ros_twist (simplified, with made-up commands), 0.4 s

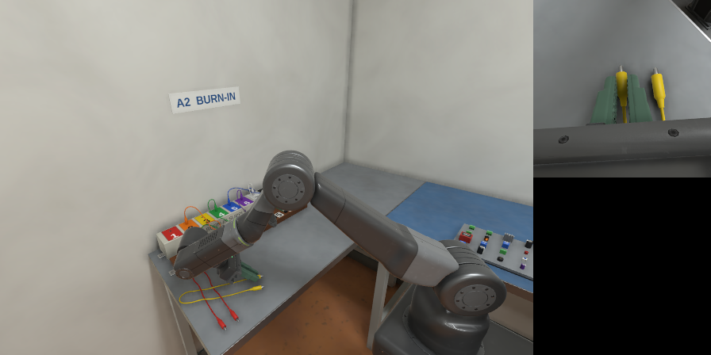R 505 248 821, -36 -61 -71, -87 50 0, 11. Base. Camera 4 563 1406, 72 -57 -39, -64 -76 -7

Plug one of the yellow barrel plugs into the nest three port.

twist: {linear: {x: -0.029, y: -0.091, z: 0.181}, angular: {x: 0.04, y: -0.04, z: 0.00}}
gripper: {position: 0.000}
cmd_vel: {linear: {x: 0.000, y: 0.000}, angular: {z: 0.000}}
